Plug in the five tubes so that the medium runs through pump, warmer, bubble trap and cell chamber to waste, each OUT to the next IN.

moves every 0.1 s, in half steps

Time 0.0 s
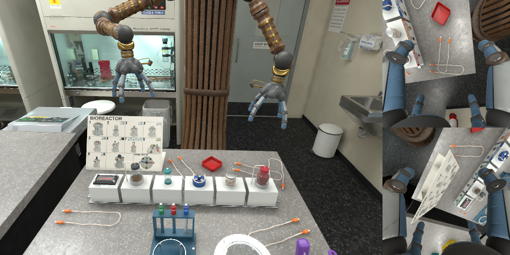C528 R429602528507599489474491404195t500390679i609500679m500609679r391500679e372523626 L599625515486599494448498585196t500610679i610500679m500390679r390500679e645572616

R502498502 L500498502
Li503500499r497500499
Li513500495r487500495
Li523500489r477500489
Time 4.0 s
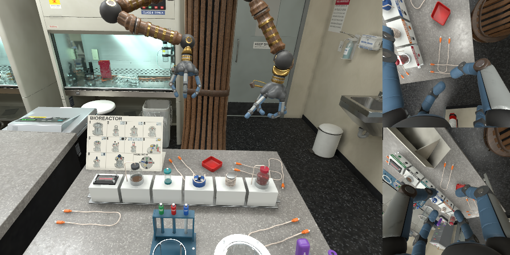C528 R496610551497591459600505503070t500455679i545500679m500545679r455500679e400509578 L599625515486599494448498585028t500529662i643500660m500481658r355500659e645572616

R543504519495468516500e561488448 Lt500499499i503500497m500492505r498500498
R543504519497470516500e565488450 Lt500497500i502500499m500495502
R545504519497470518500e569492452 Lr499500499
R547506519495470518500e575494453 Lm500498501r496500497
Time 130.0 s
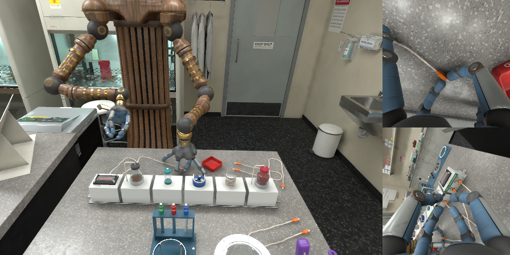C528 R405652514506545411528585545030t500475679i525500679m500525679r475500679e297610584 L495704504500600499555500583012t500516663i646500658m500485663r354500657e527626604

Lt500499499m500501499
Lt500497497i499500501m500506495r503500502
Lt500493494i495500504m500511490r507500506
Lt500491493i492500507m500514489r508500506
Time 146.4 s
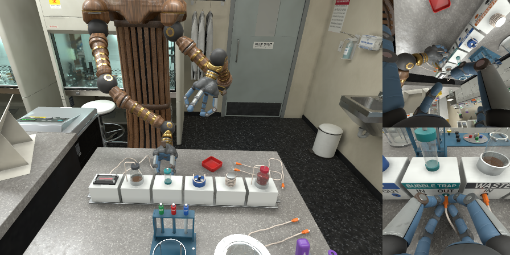C528 R470693474498557418430558542018t500482679i519500679m500519679r480500679e386598561 L509616503464588469590524464035t500528662i646500658m500473662r354500657e552609612

Rt500506500i494500500m500495500r505500500
Rt500506499i493500499m500494499r506500499
Rt500501499i494500499m500499499r501500499
Rt500502499i497500499m500497499r502500499
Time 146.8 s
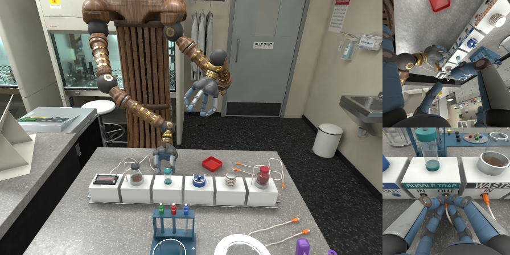C528 R470692474498557418430558542010t500486680i513500680m500516680r484500680e386598561 L509616503464588469590524464035t500528662i646500658m500473662r354500657e552609612

Rt500509496i489500494m500488494r512500494
Rt500514493i482500489m500481490r519500490
Ri482500488m500481489r519500489
Ri482500489
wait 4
R496496496t500518488i476500483m499474483r526500483
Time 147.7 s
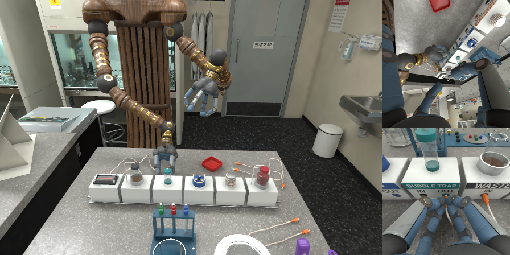C528 R470692474498557418430558542006t500488679i511500679m501514679r486500679e386598561 L509616503464588469590524464035t500528662i646500658m500473662r354500657e552609612

R495496490t500522486i471500479m499469479r531500479
R493496486t500524483i467500474m499465474r535500474
R493494480t500526481i464499471m499461470r539500470
R493494476t500528479i461499467m499458466r542500466
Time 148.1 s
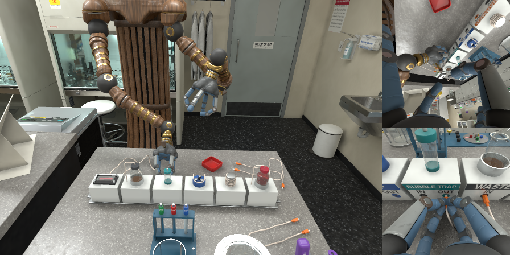C528 R470692474498558418430558542004t500491678i509501677m500514679r486501679e386598560 L509616504464588469590524464035t500528662i646500658m500473662r354500657e552609612

R490494473
R490494469
R490494465
R490494465t500523484i466498473m500462471r538499472
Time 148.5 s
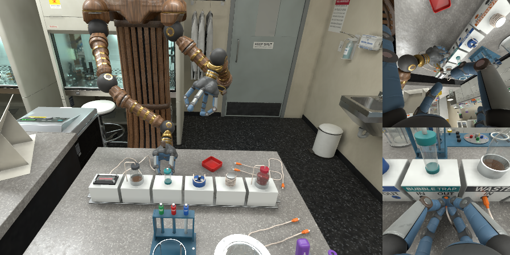C528 R470692472499558419430558542001t500493676i508502677m500514679r485501679e386597560 L509616504464588469590524464035t500528662i646500658m500473662r354500657e552609612

Rt500520486i469498476m500464473r537499473
Rt500517489i474498481m500469478r532499478
Rt500513492i479498486m500474483r527499483
Rt500510495i484497490m500479488r521499488
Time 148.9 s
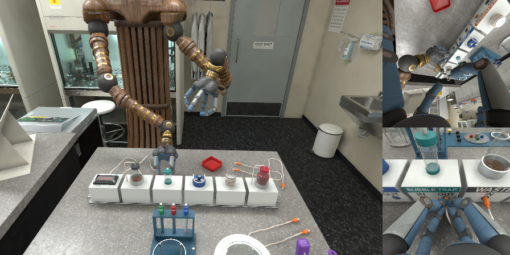C528 R470692472499558419430557543003t500493677i508503677m500515679r485501679e386597560 L509616503464588469590524464035t500528662i646500658m500473662r354500657e552609611

R488496469t500506497i489497494m500484492r516499492
R486496467t500502499i495497497m500490495r510499495
hold
R486498469
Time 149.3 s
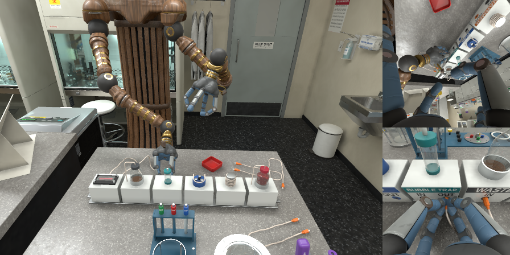C528 R470692472499559419430557543005t500492677i509504677m499516679r484502680e386597560 L509616504464588469590524464035t500528662i646500658m500473662r354500657e552609611

R491500485
R494502500
R497504508i494497497
R497504512498500500500i493497497m500489495
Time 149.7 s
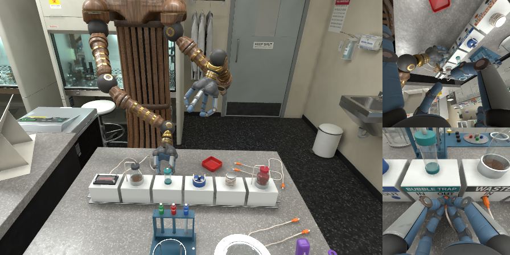C528 R470692473498558418430558542005t500490678i510502678m500514679r484500680e386598560 L509616502464588469590524464035t500528662i646500658m500473662r354500657e552609611

R497502510t500506497i491498496r513500494
Rt500507496i490498495m499488494r514501493
Rt500508495i489499493m499488493r515501491
Rt500509495i488499493m499487493r516501491
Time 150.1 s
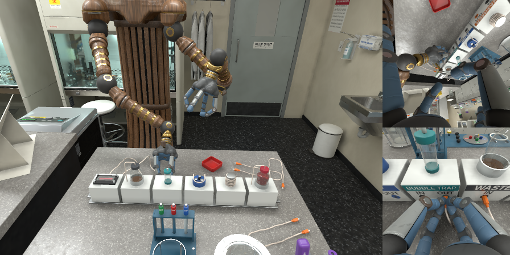C528 R470692473498557418430558542004t500489679i510501678m501512679r484498680e386598560 L509616503464588469590524464035t500528662i646500658m500473662r354500657e552609611

R498498502500500500500t500510495i487499492m499486492r517502490
Rt500511494i486498491m499485491r518502489
Ri485498491m498484491r519501489
R498498504t500512493i484498490m498483490r520501488
R498498502i483498489m498483489r522501487
Rt500513492i482498488m498481488r523501486
Rt500514491i481498487m498480487r524501485
Rt500515491i480498487
Ri479498486m498478486r525501484
R498498504t500512492i483498488m498482488r522501486 L494494502498498496500
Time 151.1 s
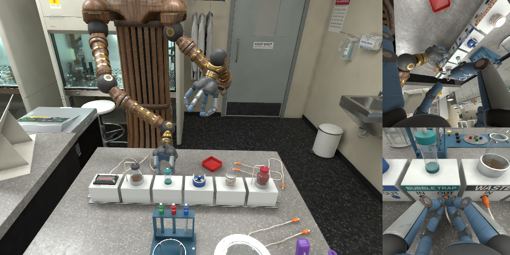C528 R470692473498557418430558542002t500490678i509502678m502511678r485498680e386598561 L509616503464588469590524464035t500528662i646500658m500473662r354500657e552609612

R499500508t500501497i497498495m498495495r508502493 L488490503495498490500
Rt500489500i511499500m498509500r494502498 L484488503491496485500
R499500508t500486501i515499502m498513501r490502500 L482488505489494481500
Rt500485502i514499503m497515502r489503501 L480486505489494477500
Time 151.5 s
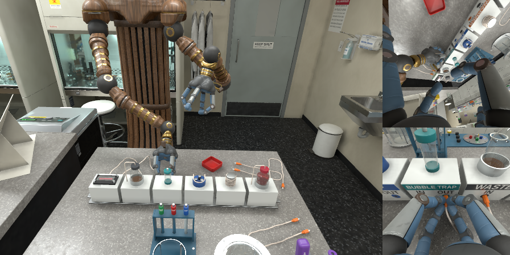C528 R470693474498557418430558542016t500481678i516500677m501517677r482499677e386598561 L507614503475589463593512466035t500528662i646500658m500473662r354500657e552609611

Rt500493501m499509501 L480486505488494475500
R497488508t500499501m500503501r497500501 L480488503489496479500
R497472520t500501500 L482490503491496483500e511482489
R494454532500502496500r501500500 L486490503493496484500e521470491
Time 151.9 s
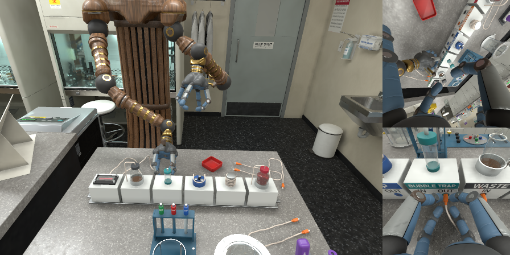C528 R470690476499557418430558542031t500475679i525500679m500526679r474500679e383598559 L504612503491589455595494469035t500528662i646500658m500473662r354500657e554607610

R487440543500504492500m500499500 L488490505495496488500e521468491
R465438550497508486500 L490494505498498494500e514478493
R441444550495514480500
R429454545494518474500
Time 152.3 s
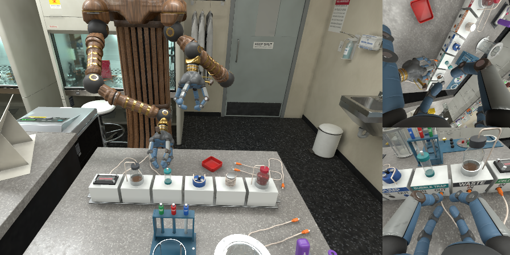C528 R463677486500556417439566545030t500475679i525500679m500525679r475500679e367597555 L502611503497588453595488471035t500528662i646500658m500473662r354500657e557602608

R424464539494520470500
R426468535494518470500
R428470533494518470500
R430472532494520470500
